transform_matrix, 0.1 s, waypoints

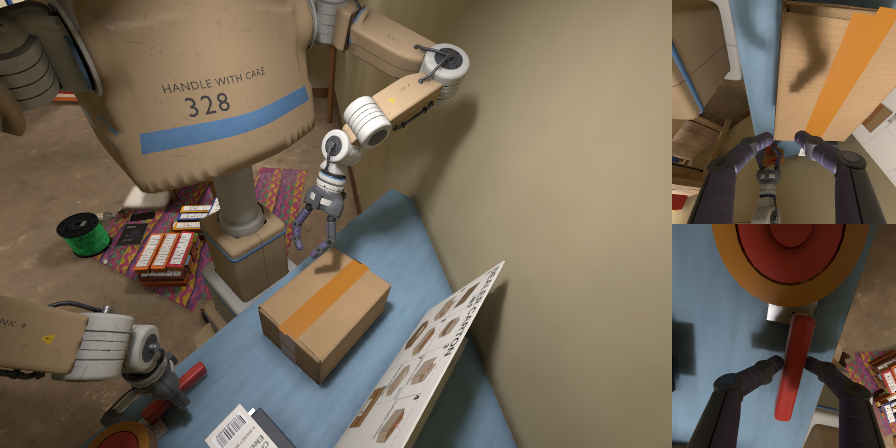R 265 -347 38, 0 0 -100, -97 -23 1, 21, tips 0 -8 145, 0 29 147. L 264 16 214, 10 -49 -87, 98 19 0, 24, tips 0 20 146, 0 -20 147. Base. Camera 601 -288 741, -46 54 -70, 71 70 7
right matrix: 0.229 -0.973 -0.004 0.265 -0.973 -0.229 -0.003 -0.347 0.002 0.005 -1.000 0.038; gripper: 0.021; thumb: 0.000 -0.008 0.145; index: 0.000 0.029 0.147
left matrix: -0.168 0.981 0.096 0.264 0.851 0.193 -0.487 0.016 -0.497 0.000 -0.868 0.214; gripper: 0.024; thumb: 0.000 0.020 0.146; index: 0.000 -0.020 0.147
base: 0.000 0.000 0.000

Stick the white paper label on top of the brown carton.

right matrix: 0.233 -0.973 -0.005 0.265 -0.972 -0.232 -0.015 -0.347 0.013 0.009 -1.000 0.058; gripper: 0.044; thumb: 0.000 -0.026 0.146; index: 0.000 0.033 0.147
left matrix: -0.172 0.980 0.100 0.264 0.849 0.199 -0.489 0.016 -0.499 0.001 -0.867 0.214; gripper: 0.025; thumb: 0.000 0.021 0.147
